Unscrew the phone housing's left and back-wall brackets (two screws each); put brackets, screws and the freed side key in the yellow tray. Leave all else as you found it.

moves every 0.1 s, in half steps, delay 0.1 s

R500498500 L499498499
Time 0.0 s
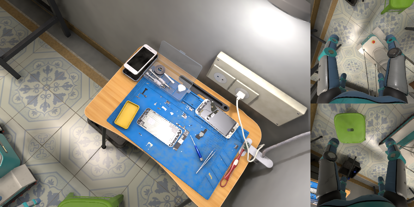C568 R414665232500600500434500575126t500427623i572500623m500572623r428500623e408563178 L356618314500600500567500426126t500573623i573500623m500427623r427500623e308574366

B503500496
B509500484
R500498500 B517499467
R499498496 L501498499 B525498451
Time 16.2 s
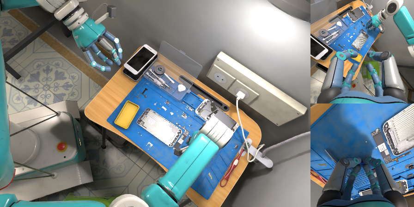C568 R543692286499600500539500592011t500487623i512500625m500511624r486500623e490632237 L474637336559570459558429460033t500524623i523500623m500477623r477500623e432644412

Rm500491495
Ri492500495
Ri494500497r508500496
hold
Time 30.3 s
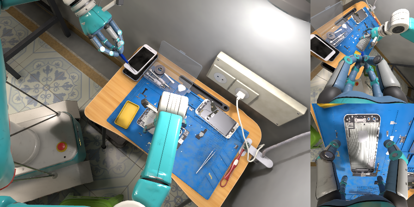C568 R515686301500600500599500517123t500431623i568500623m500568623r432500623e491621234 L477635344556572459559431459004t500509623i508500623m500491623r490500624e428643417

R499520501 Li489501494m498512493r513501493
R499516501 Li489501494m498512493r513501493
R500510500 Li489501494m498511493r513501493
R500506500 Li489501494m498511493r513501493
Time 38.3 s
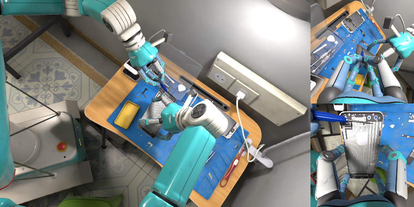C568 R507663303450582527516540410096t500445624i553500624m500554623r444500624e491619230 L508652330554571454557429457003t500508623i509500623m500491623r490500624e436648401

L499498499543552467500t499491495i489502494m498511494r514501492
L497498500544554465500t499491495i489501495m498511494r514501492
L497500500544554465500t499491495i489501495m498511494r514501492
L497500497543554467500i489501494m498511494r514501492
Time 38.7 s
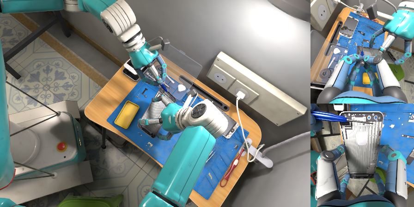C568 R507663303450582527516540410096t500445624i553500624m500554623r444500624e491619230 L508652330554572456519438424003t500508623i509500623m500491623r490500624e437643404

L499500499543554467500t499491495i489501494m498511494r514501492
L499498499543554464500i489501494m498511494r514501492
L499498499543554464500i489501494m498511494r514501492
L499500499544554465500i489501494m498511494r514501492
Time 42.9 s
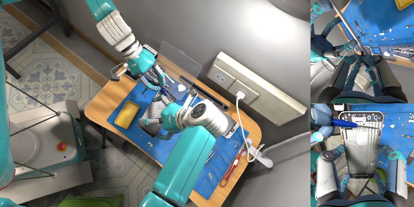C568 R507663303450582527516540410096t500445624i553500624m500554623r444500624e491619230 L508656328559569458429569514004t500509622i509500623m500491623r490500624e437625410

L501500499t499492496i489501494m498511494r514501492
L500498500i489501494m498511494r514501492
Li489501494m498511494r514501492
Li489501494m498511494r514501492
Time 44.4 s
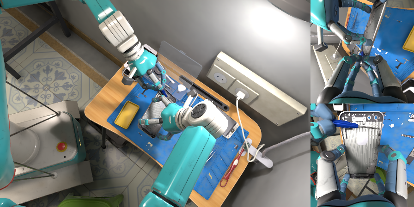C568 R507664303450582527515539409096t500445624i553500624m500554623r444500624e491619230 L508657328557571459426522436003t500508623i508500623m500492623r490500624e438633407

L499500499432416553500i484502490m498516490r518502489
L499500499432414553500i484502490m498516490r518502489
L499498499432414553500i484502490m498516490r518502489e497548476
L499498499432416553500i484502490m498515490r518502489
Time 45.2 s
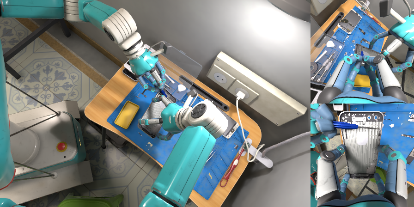C568 R507664303450582527515539409096t500445624i553500624m500554623r444500624e491619230 L508657327553572455551430450003t500508622i508500623m500492623r490500624e436651398

L500498497434416552500t499490494i484502490m498516491r518502489
L500498497432416553500t499489494i484502491m498515491r518502489
L500498497432416553500t499489494i484502491m498515491r518502489
L500498497432416553500t499489494i484502491m498516491r518502489
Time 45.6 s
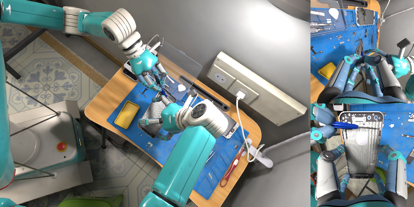C568 R507664303450582527515539409096t500445624i553500624m500554623r444500624e491619230 L508657327555570453584452526003t500508622i508500623m500492623r490500624e434661390

L500498497432416553500t499489494i484502490m498516491r518502489e487538438
L500498497432416553500t499489494i484502490m498516491r518502489
L500498497434416555500t499489494i484502490m498516491r518502489
L499496499441426548500t499489494i484502491m498516491r518502489e493514466
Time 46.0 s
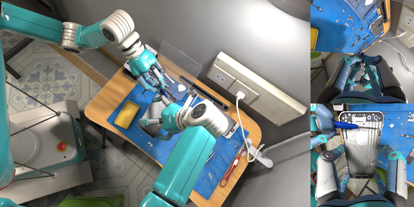C568 R508664303450582527515539409096t500445624i553500624m500554623r444500624e491619230 L508657327557568453555511583003t500508623i508500623m500492623r490500624e432668378

L494492500465456527500t499489494i484502491m497516491r518502489e499502499
L493488504496496501500t499489494i484502491m497516491r518502489e504490531
L494490503531538475500t499491495i487502493m498512493r515502492e511478554
L499492501555568456500t499492496i489502494m498511494r513501493e514468563
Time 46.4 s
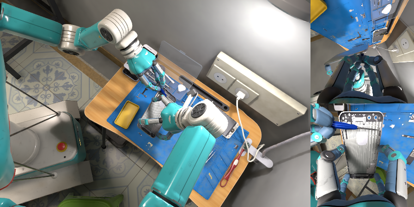C568 R507663303450582527516540410096t500445624i553500624m500554623r444500624e491618230 L507656328558567454535531589003t500508623i508500623m500492623r491500624e431670377

L499496501565578449500i489501494m498511494r513501493
L497496500565580449500t499492495i488502493m498511493r515501491
L497498500565582449500t499491494i487502492m498513492r517502490
L500498500563582448500t499490493i485502491m497515491r518502489
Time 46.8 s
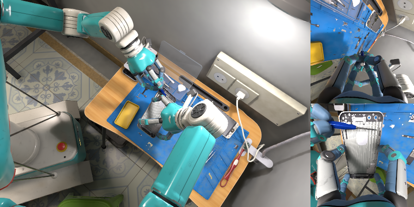C568 R507663303450582528516540410096t500445624i553500624m500554623r444500624e491619230 L507656328555569453579474555003t500508623i508500623m500491623r490500624e434662389

L499496501563580448500t499489493i484502490m497516490r519502488
L499496501566580448500t499489494i484502491m497516491r518502489
L500496500566582448500t499489494i484502490m497516491r518502489
L500496500563582448500t499489494i484502490m497516491r518502489
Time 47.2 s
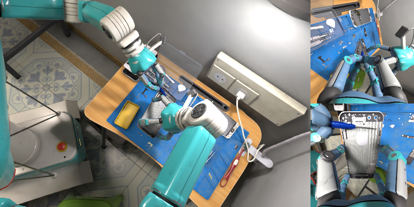C568 R507663303450582527516540410096t500445624i553500624m500554623r444500624e491619230 L507656328554571455573434482003t500508622i508500623m500492623r491500623e436653398

L499496501563580448500t499489494i484502490m497516491r518502489
L499496501565580449500t499489494i484502491m497516491r518502489
L499496499565580449500t499489494i484502491m497516491r518502489
L500496500565582449500t499489493i484502490m497516490r518502489
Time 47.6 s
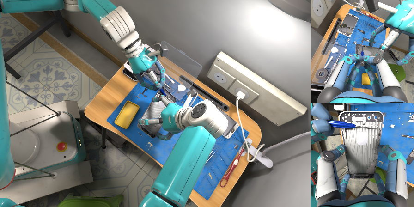C568 R507663303450582527516540410096t500445624i553500624m500554623r444500624e491619230 L507656328554572457518440422003t500508623i508500623m500492623r491500624e437643404

L499496499565582449500t499489493i484502490m497516490r518502489
L500496500563580448500t499489493i484502490m497516490r518502489e501478510
L499496499563580448500t499490494i484502490m497516490r518502489
L499498501566582448500t499490494i484502490m497516490r518502489
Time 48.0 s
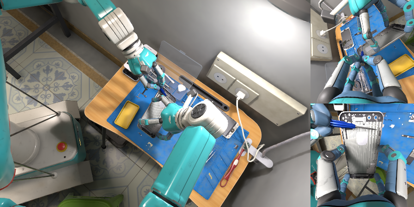C568 R507664303450582527516540410096t500445624i553500624m500554623r444500624e491619230 L508656328556572459451488414003t500508622i508500623m500492623r491500624e438636407

L499494499566582448500t499489494i484502491m497516491r518502489
L499496499565580449500t499489494i484502491m497515491r518502489
L499496499565580449500t499489494i484502491m497516491r518502489
L499496501562576452500t499489493i484502490m497516490r518502489
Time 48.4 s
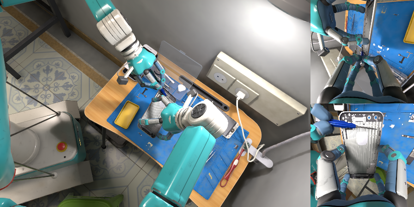C568 R507663303450582527516540410096t500445624i553500624m500554623r444500624e491619230 L508656328558571459419546464003t500508623i508500623m500492623r491500624e438629409

L500496500549560461500t499489493i484502490m497516490r518502489
L500496500532542473500t499489493i484502490m497516490r518502489
L497498500516520488500t499492496i488502493m498512493r515502492
Lt499493496i489502494m498511494r513501493
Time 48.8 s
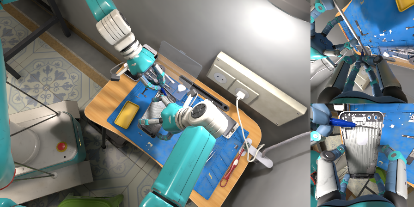C568 R507663303450582527516540410096t500445624i553500624m500554623r444500624e491619230 L508656328559569458429569514003t500508622i508500623m500492623r491500624e437623411

L499496499500500500500t499492496i489502494m498511494r513501493
Li489502494m498511494r515502492
Li489502494m498511494r515502492
Lt499492495i489502494m498511494r515502491
L500498500t499492495i489502494m498511494r515502491
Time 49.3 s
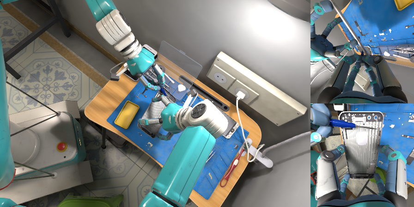C568 R507663303450582527516540410096t500445624i553500624m500554623r444500624e491619230 L508656328559569458429569515003t500509623i509500623m500492623r490500624e437623411

L500500500t499492495i489502494m498511494r515502491
L501502499t499492496i489502494m498511494r514502492
L502502496t499492496i489502494m498511494r514502492
L502500496t499492496i489502494m498511494r514502492
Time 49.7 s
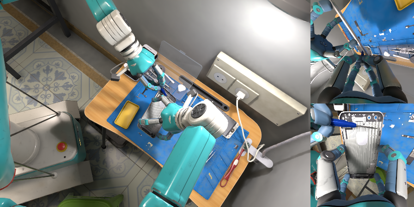C568 R507663303450582527516540410096t500445624i553500624m500554623r444500624e491619230 L508656328559569458429569514003t500509623i509500623m500492623r490500624e437623411

Li489502494m498511494r514502492
L500498500i489502494m498511494r514502492
Li489502494m498511494r514502492
Li489502494m498511494r514502492
Li489502494m498511494r514502492
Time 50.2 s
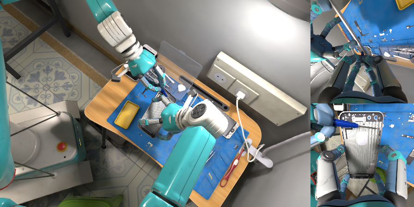C568 R507664303450582527516540410096t500445624i553500624m500554623r444500624e491619230 L508657328559569458429569514003t500509623i509500623m500492623r490500624e438623410

Li489502494m498511494r514502492
Li489502494m498511494r514502492
L500498497i489502494m498511494r514502492
L500498497493490507500i489502494m498511494r514502492
L500498497466460525500t499492495i488502493m498511493r515502491
L500500500444430543500t499491494i487502492m498513492r516502490
L500500500434418552500t499490494i485502491m498515491r518502489
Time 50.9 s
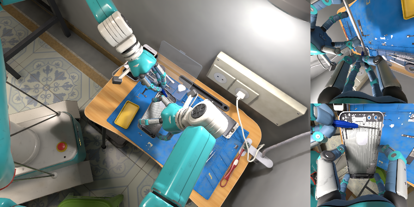C568 R507664303450582527516539409096t500445624i553500624m500554623r444500624e491619230 L508657327559570458421560489003t500508623i509500623m500491623r491500623e438625409

L499498499432416553500t499489494i484502490m498516491r518502489
L500498500432416553500t499489494i484502491m498516491r518502490
L500498500432416553500t499489494i484502491m498516491r518502490
L500498500432416553500t499489494i484502491m498516491r518502490
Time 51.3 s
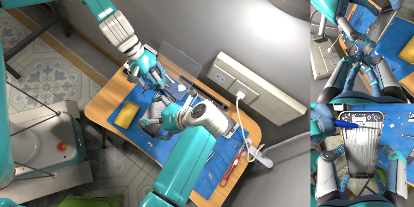C568 R507664303450582527516539409096t500445624i553500624m500554623r444500624e491619230 L508657328556572459436507424003t500508622i508500623m500492623r491500623e438633407

L499498499432416553500t499489494i484502491m498516491r518502489
L499498499432416553500t499489494i484502491m498516491r518502489
L499500499432414553500i484502490m498516490r518502489e494548476
L499500499432416553500i484502490m498516490r518502489
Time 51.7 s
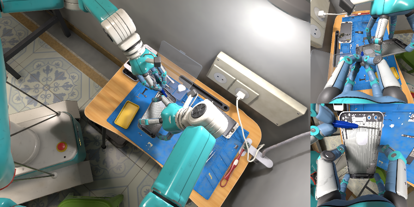C568 R507664303450582527516539409096t500445624i553500624m500554623r444500624e491619230 L508657328554572457499449414003t500508623i508500623m500492623r491500624e438642404

L499498499432416553500i484502490m498516490r518502489
L499498499432416553500t499489494i484502491m498516491r518502489
L500498497432416553500i484502491m498515491r518502489
L500498497432416553500i484502491m498515491r518502489
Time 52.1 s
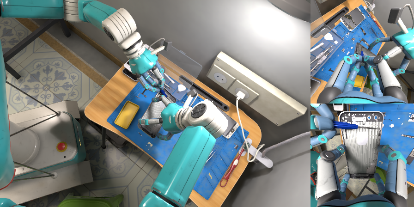C568 R507664303450582527516539409096t500445624i553500624m500554623r444500624e491619230 L508657328554571454564431467003t500508623i508500623m500492623r491500624e436651398

L499498499434416555500t499489493i484502490m498516490r518502489e491548457
L499498499434416555500t499489493i484502490m498516490r518502489
L500498497432416553500t499489493i484502490m498516490r518502489
L500496497434416552500t499490494i484502491m498516491r518502489
